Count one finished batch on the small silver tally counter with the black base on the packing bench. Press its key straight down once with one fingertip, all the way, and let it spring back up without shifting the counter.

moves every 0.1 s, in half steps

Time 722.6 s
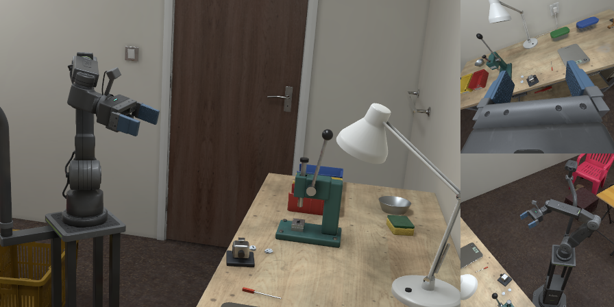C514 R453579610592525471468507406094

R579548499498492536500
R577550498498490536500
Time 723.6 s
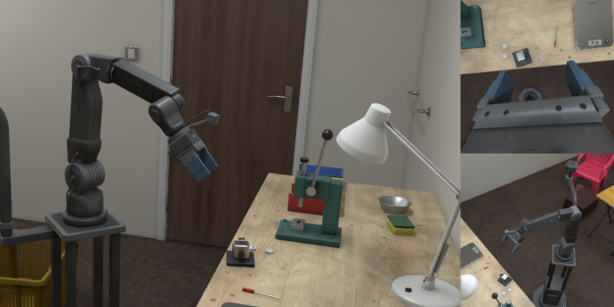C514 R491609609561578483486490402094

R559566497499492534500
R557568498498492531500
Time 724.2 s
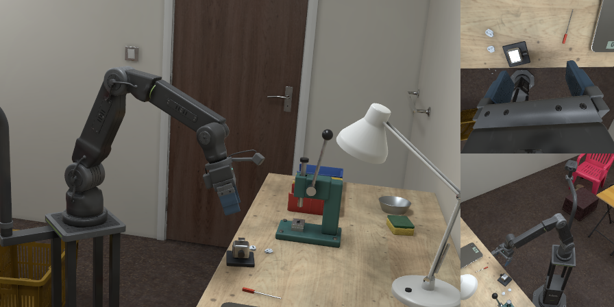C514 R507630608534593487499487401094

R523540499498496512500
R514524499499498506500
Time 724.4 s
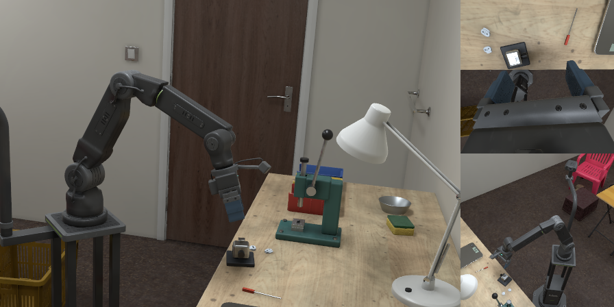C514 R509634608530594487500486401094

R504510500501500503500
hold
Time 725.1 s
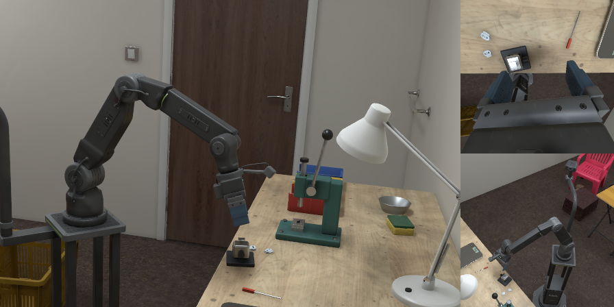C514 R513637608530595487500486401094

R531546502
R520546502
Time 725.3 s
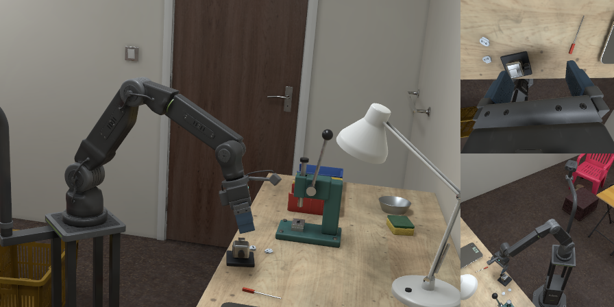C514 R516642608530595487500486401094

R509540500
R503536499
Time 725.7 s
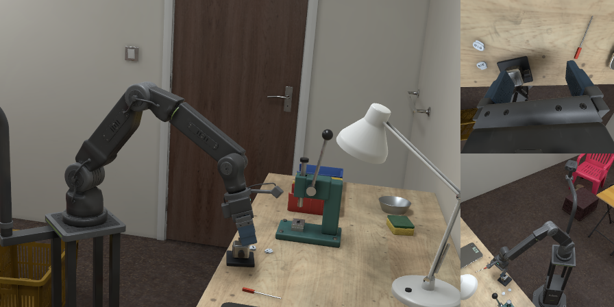C514 R517650608530595487500486401094

R500522500
R500522500
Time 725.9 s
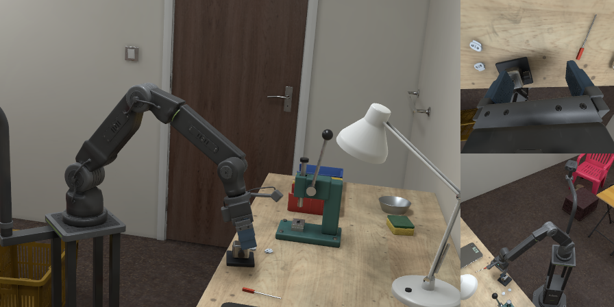C514 R518652608530594487500486401094

R500520500
R500514500
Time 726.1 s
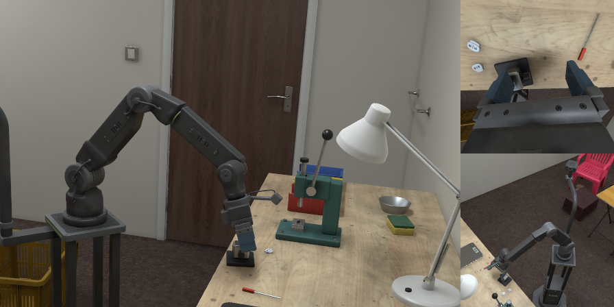C514 R518654608530594487500486401094

hold
hold
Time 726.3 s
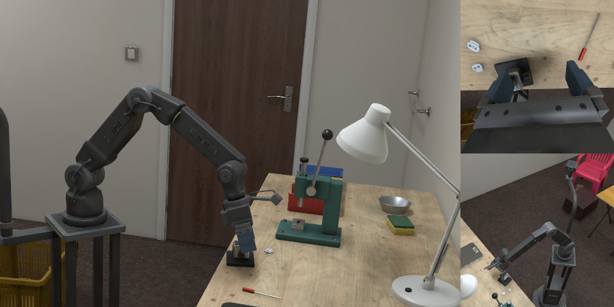C514 R518654608530595488500487401094

R500496500
R500480500
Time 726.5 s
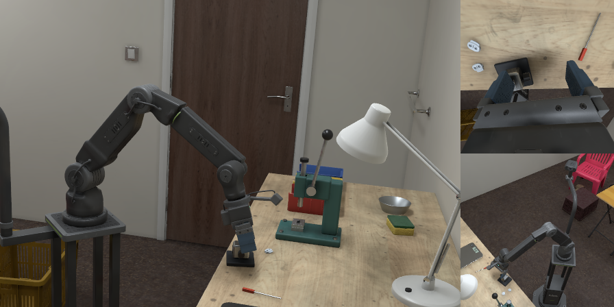C514 R518653608530595488500487401094

R500462500
R497450501
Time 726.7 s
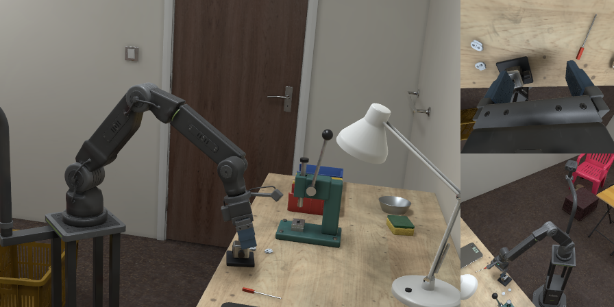C514 R517650608530595487500487401094

R495438502
R488430505
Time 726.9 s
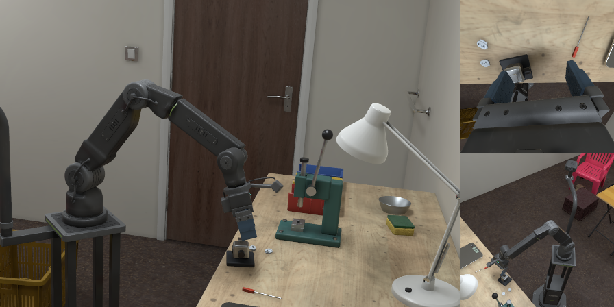C514 R517643609530595487500486401094

R479426509
R469424515
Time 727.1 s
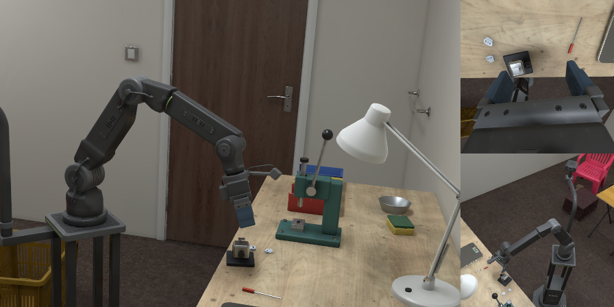C514 R515635609530594487500486401094

R457430519
R450438523
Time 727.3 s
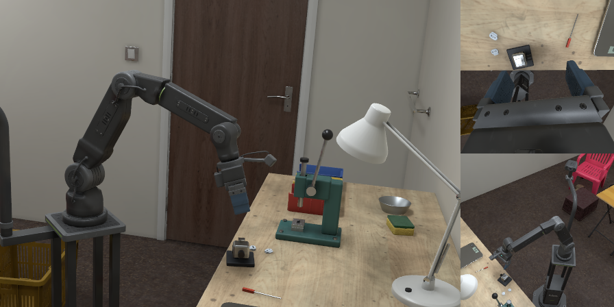C514 R510628611530594487500486401094

R451454521
R461470517
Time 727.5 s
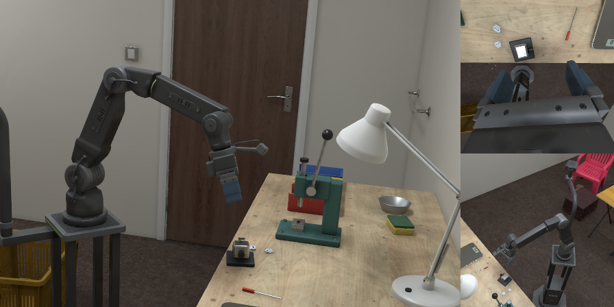C514 R505622614530594487500486401094

R479486509
hold
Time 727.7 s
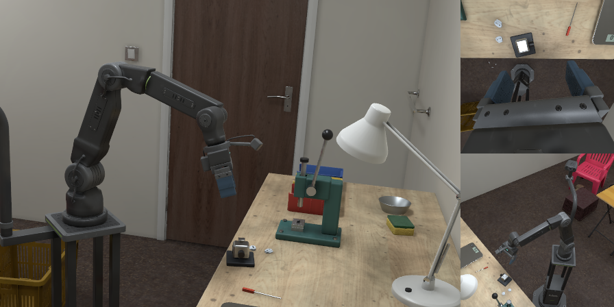C514 R503620615530594487500486401094

R500500500
hold
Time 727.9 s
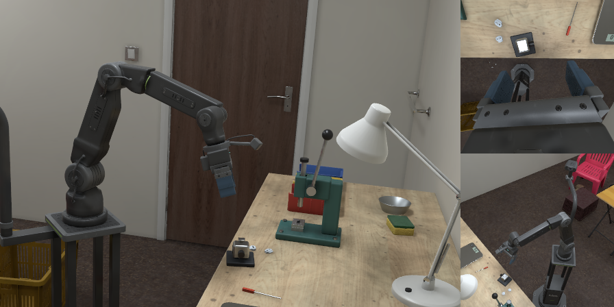C514 R502620615530594487500486401094

hold
hold
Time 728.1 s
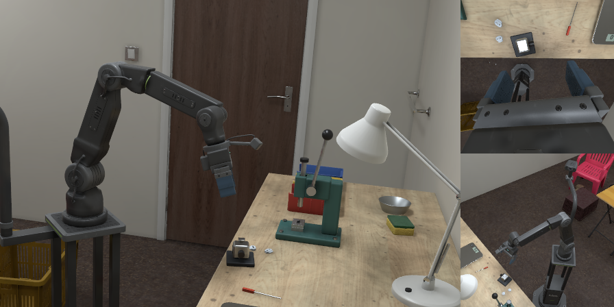C514 R502620615530594487500486401094

hold
hold
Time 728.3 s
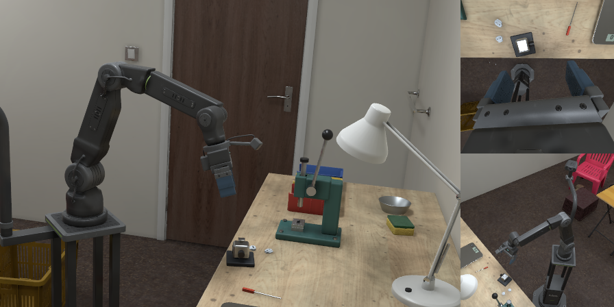C514 R502620615530594487500486401094

hold
hold
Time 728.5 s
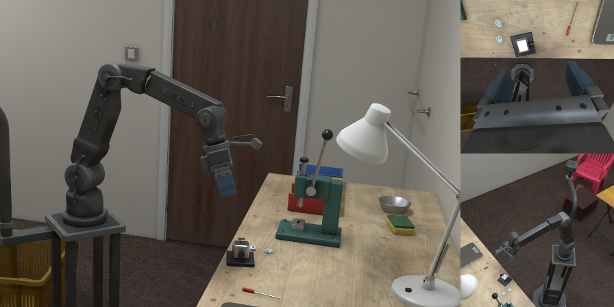C514 R502620615530594487500486401094

done
